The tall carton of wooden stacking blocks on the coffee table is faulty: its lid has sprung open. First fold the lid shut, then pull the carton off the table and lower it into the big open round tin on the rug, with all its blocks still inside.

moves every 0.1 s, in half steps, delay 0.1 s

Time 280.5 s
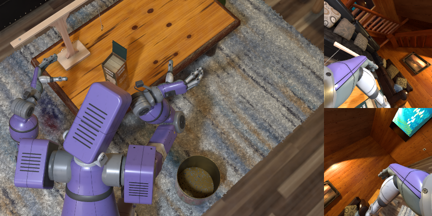C567 R528814421539506592590479463096t515488623i521606624m504606625r487607622e518885393 L401853440588509547547500412096t515512623i521394624m504394625r487393622e361915359

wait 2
R501496502504502500500
R502488503509502499500
R503478505514504496500
R502470506522504493500
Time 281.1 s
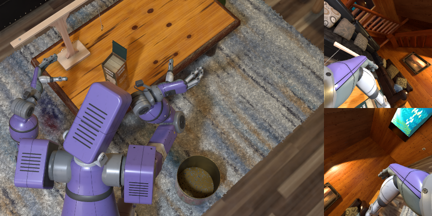C567 R528811422541499591589480460096t515488623i521606624m504606625r487607622e518884393 L401853440588509547547500412096t515512623i521394624m504394625r487393622e361915359

R500462507528506492500
R497456509536504489500
R493450512539504487500
R487444513543500482500
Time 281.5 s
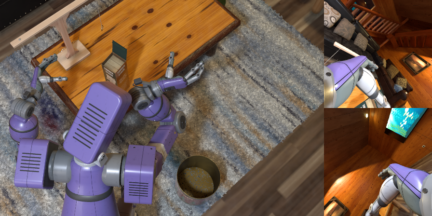C567 R528802424543477587587483453096t515488623i521606624m504606625r487607622e519885392 L401853440588509547547500412096t515512623i521394624m504394625r487393622e361915359

R479440516547496477500
R467442519548492471500
R456444524548486467500
R444450531546478461500e515504490
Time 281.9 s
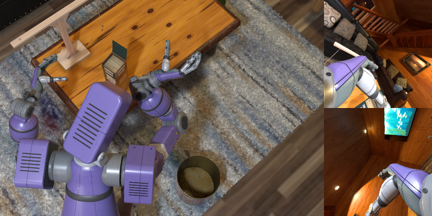C567 R519787428527438574586482453096t515488623i521606624m504606625r487607622e522884391 L401853440588509547547500412096t515512623i521394624m504394625r487393622e361915359

R430458540543470456500e512506490
R418474550535460451500e514504489
R408490557525452451500e516502488
R401510568513446449500e517502489
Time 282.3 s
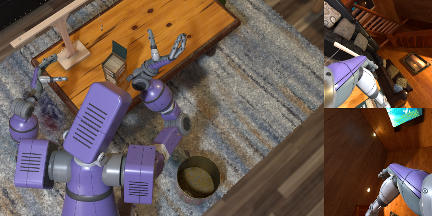C567 R500781438483421558588461473096t515488623i521606624m504606625r487607622e525885389 L401853440588509547547500412096t515512623i521394624m504394625r487393622e361915359

R399532579501440450500e517500489
R394556590488434448500e517500489
R381576586477430449500e513498491
R360592571465428446500e506494498
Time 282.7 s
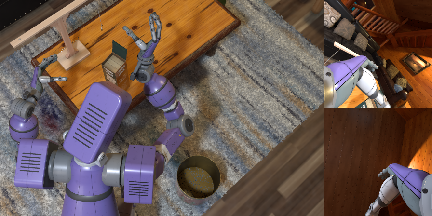C567 R474794455432442545571431517096t515488623i521606624m504606625r487607622e527885387 L401853440588509547547500412096t515512623i521394624m504394625r487393622e361915359

R344606557457430444500e500490507
R348618548447438444500e496486512
R366620543441452445500e495478518
R389616542437464446500e492468522
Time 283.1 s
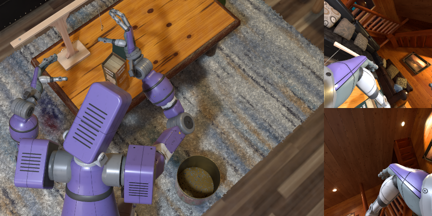C567 R447817463405481526531427561096t515488623i521606624m504606625r487607622e527882390 L401853440588509547547500412096t515512623i521394624m504394625r487393622e361915359

R414614543438478447500e492462524
R446612553435496451500e493460523
R472608553438508454500e493462523
R497600554441520460500e494462520
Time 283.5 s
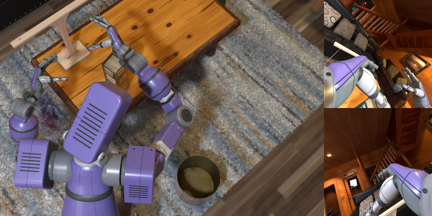C567 R434842473404524517505456590096t515488623i521606624m504606625r487607622e525874395 L401853440588509547547500412096t515512623i521394624m504394625r487393622e361915359

R518588550447528465500e495464518
R534576549453536471500e495464515
R545564545460540475500e496466512
R552552540465542479500e495468510
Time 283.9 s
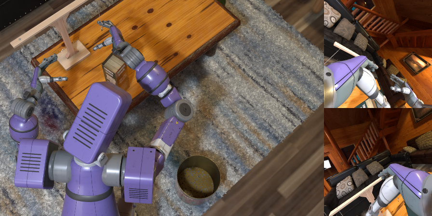C567 R440860484417550525522487597096t515488623i521606624m504606625r487607622e524867398 L401853440588509547547500412096t515512623i521394624m504394625r487393622e361915359

R553538535473540484500e495472510
R552530529480536487500e495478508
R546520523486532490500e497482507
R540512517490528492500e496484505
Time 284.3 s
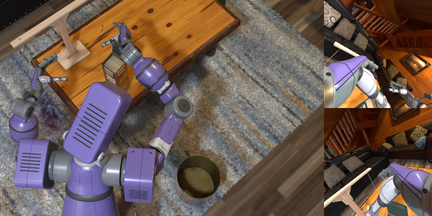C567 R452867490431562537546498589096t515488623i521606624m504606625r487607622e524863399 L401853440588509547547500412096t515512623i521394624m504394625r487393622e361915359

R531508511493520493500e498488504
R519504507495512496500
R509504503
R501500502500502500500
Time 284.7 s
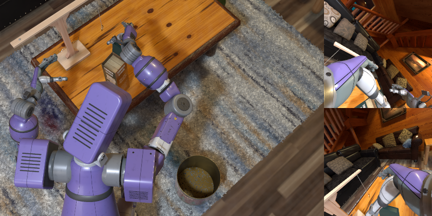C567 R457868492437566541555500584096t515488623i521606624m504606625r487607622e523861400 L401853440588509547547500412096t515512623i521394624m504394625r487393622e361915359

hold
R500500500
hold
R499514498500502500500
R497538495
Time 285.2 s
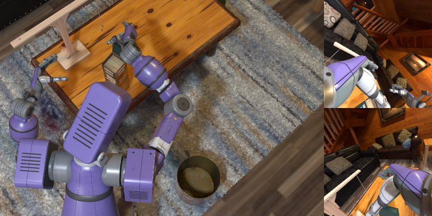C567 R457868492437565542555500583096t515488623i521606624m504606625r487607622e523862400 L401853440588509547547500412096t515512623i521394624m504394625r487393622e361915359

R494566490500504500500
R494584490500504500500e502542489
R489582483500504500500e501540487
R482574471500504500500e499540487
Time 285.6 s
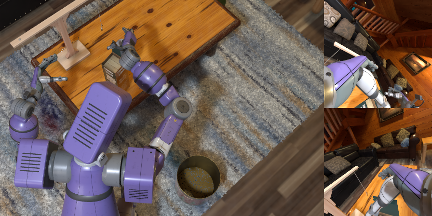C567 R456882491438566543557500582096t515488623i521606624m504606625r487607622e524870397 L401853440588509547547500412096t515512623i521394624m504394625r487393622e361915359

R471552459500504500500
R463528450
R458510446
R460502445
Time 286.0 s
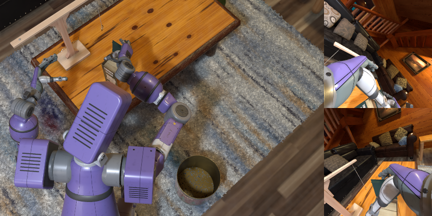C567 R449891482439565545559500581096t515488623i521606624m504606625r487607622e523876395 L401853440588509547547500412096t515512623i521394624m504394625r487393622e361915359

R462506448e493510500
R463514450e490512499
R467524457e489516498
R472532463
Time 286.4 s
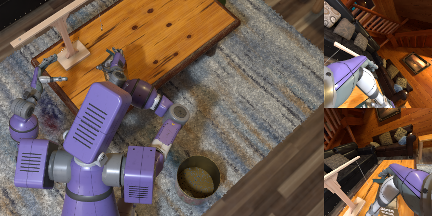C567 R441894470439565545559500581096t515488623i521606624m504606625r487607622e521879395 L401853440588509547547500412096t515512623i521394624m504394625r487393622e361915359

R480536472
R485538481
R492534488
R496530493
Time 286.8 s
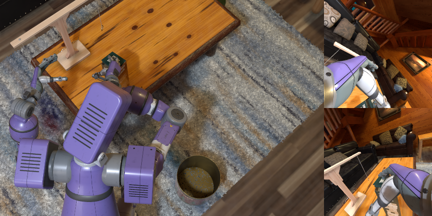C567 R438900466439566545559500581096t515488623i521606624m504606625r487607622e519884393 L401853440588509547547500412096t515512623i521394624m504394625r487393622e361915359

R498520497
hold
hold
hold
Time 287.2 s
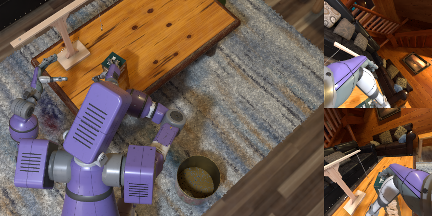C567 R437904465439566545559500581096t515488623i521606624m504606625r489607621e519886392 L401853440588509547547500412096t515512623i521394624m504394625r487393622e361915359

R508488509500502500500
R522476519502502499500r498499500e512480507
R538476533503506498500e515478505
R544492539504510495500e513486501
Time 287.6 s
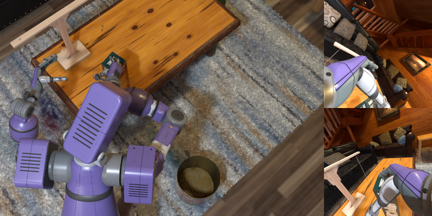C567 R443900470442566548562498579096t515488623i521606624m504606625r487606621e521883393 L401853440588509547547500412096t515512623i521394624m504394625r487393622e361915359

R546504542507512496500e509496499
R542516540507510496500r501501500e507502496
R529530531503506498500e503508493
R515538519e496512493
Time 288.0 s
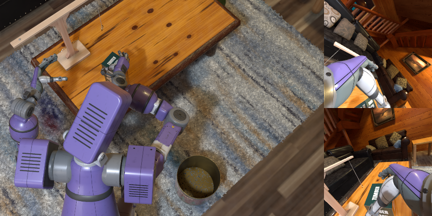C567 R450905477446566553566494575096t515488623i521606624m504606625r488607621e522883392 L401853440588509547547500412096t515512623i521394624m504394625r487393622e361915359

R504542509e494516494
R500538504e494516494
R501536502e496516493
R500528500e496512493
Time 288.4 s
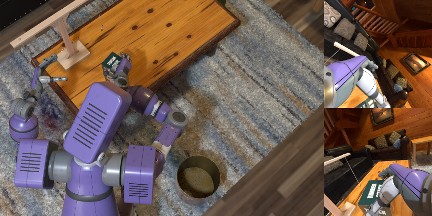C567 R451912478446565553566493575096t515488623i521606624m504606625r488607621e521886391 L401853440588509547547500412096t515512623i521394624m504394625r487393622e361915359

R500516500e498506497
R500506500
hold
hold
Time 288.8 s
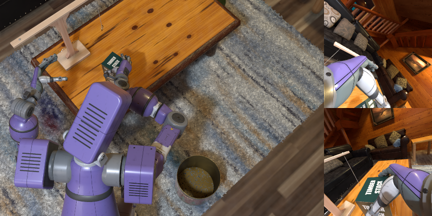C567 R450914478446565553566493575096t515488623i521606624m504606625r488607621e521887390 L401853440588509547547500412096t515512623i521394624m504394625r487393622e361915359

Rt500502501i500498501m500497500r500497500
Rt500508501i500492501m500492500r500491500
Rt500512501i500489501m500488500r500487500
Rt500501501i500494501m500488500r500488500
Rt500503502i500498501m500501500r500499500
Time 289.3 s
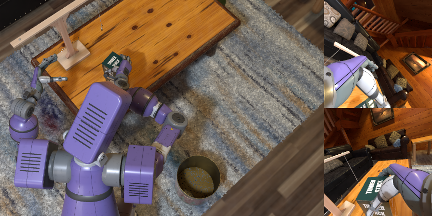C567 R450913478446565553566493575095t515487622i521598625m504597625r488597621e521887390 L401853440588509547547500412096t515512623i521394624m504394625r487393622e361915359

Rt500518505i499494501m500499500r500498501
Rt500530505i499487502m500497501r500497501
Rt500534502i499481502m500491500r500494501
R500502500500500500500t500528502i499481502m500490500r500493501
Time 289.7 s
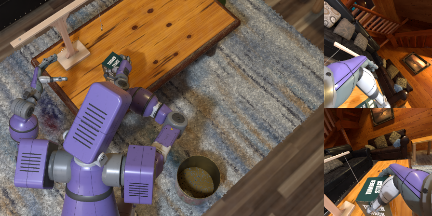C567 R450913478446565553566493575083t516500626i521597626m504597626r488598622e521887390 L401853440588509547547500412096t515512623i521394624m504394625r487393622e361915359

Rt500527500i499479501m500489499
R500500500m500490500
R500498500
R500492500t499528501i499483501
R500484500
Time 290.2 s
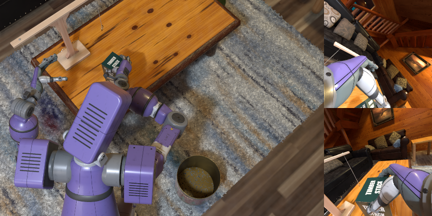C567 R450913478447566553566493575082t515498625i521594626m504595626r488596622e521887390 L401853440588509547547500412096t515512623i521394624m504394625r487393622e361915359

R500474500
R500466500
R500464500t504529501m501492500
R501470497
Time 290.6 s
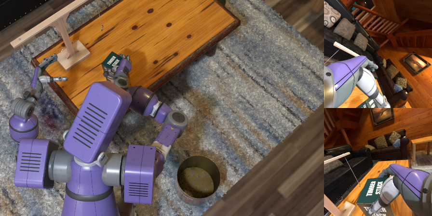C567 R450909478446566553566493575082t511498625i520594626m503595626r487597622e521885391 L401853440588509547547500412096t515512623i521394624m504394625r487393622e361915359

Rt506529502
R502490499
hold
hold
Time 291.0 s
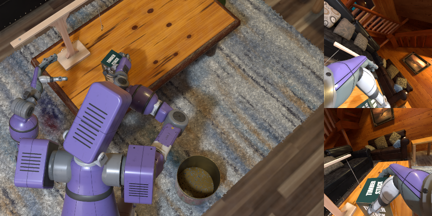C567 R450907478446566553566493575082t513498625i520595626m503596626r487596622e521885391 L401853440588509547547500412096t515512623i521394624m504394625r487393622e361915359

hold
hold
hold
hold
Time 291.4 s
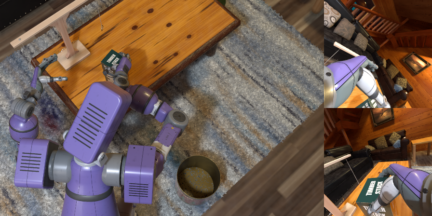C567 R450907478446565553566493575082t513498625i520595626m503596626r487596622e521885391 L401853440588509547547500412096t515512623i521394624m504394625r487393622e361915359

R519494485500504500500e517496494
R542494469500510500500t505528501e533498481
R564494455500514500500e547502470
R574494448500516500500e555502460
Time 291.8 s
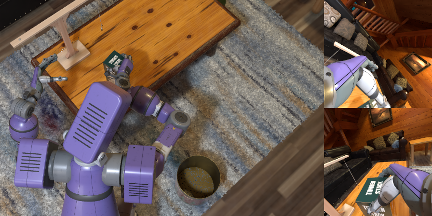C567 R458907473449565556570493571082t515498626i520595626m503596626r487596622e527885388 L401853440588509547547500412096t515512623i521394624m504394625r487393622e361915359

R582496443500518500500e559500455
R584492442500520500500e560494452
R584494439500520500500e558492449
R584494442500518500500e556488447
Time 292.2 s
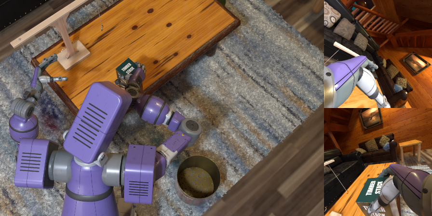C567 R473906463456565562578493562082t514498625i520595626m503596626r487596622e539884378 L401853440588509547547500412096t515512623i521394624m504394625r487393622e361915359

R587496439499518498500e556486443
R585496441499520498500t502527501i500482501e553482442
R584496439500520500500e551476439
R580500437500518500500e550472437
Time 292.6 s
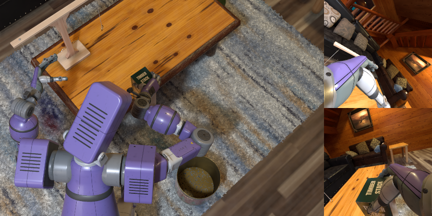C567 R493906450467566568587493549082t514498625i520595626m503596626r487596622e550881365 L401853440588509547547500412096t515512623i521394624m504394625r487393622e361915359

R578508436500516500500e548470434
R571514436500514500500e541468434
R566520432500512500500e537464431
R560526431500510500500e532462435
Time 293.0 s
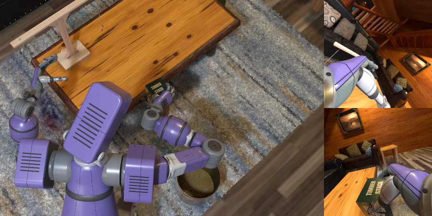C567 R507909438473565571591493541082t513498625i520595626m503596626r487596622e560874351 L401853440588509547547500412096t515512623i521394624m504394625r487393622e361915359

R557532430500508500500e527460435
R554534432500508500500e522460441
R551534432500508500500e516456451
R548534434500508500500t505527501
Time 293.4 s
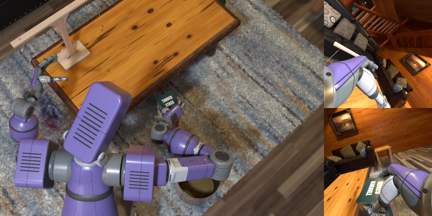C567 R518916424477565572593493535082t513498625i520595626m503596626r487596622e565866339 L401853440588509547547500412096t515512623i521394624m504394625r487393622e361915359

R535522454
R520512473
R513506482497502499500
R511504484
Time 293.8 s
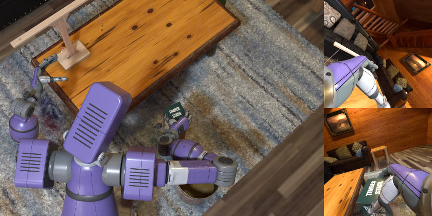C567 R525921415479565573594493533082t514498625i520595626m503595626r487596622e566861334 L401853440588509547547500412096t515512623i521394624m504394625r487393622e361915359

R511504484500502500500
R511504484
R511504484500502500500
R511504484500504500500e500502481
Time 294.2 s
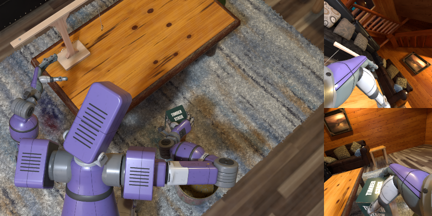C567 R527923412480565573595493532082t514498625i520595626m503595626r487596622e566860333 L401853440588509547547500412096t515512623i521394624m504394625r487393622e361915359

R511504484e498506475
R514506481e498504471
R515504483e499500472
R513504482502502499500t503526501e498502475
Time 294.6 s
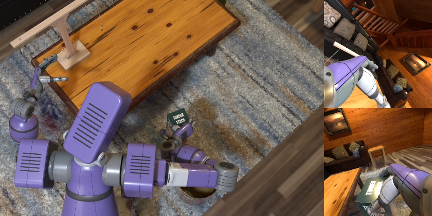C567 R530925409481566573595493530082t515498625i520595626m503595626r487596622e566861327 L401853440588509547547500412096t515512623i521394624m504394625r487393622e361915359

R513502482e497500476
R514500484503502501500e499492479
R514504484500502500500e500494481
R512504485500504500500e499498479
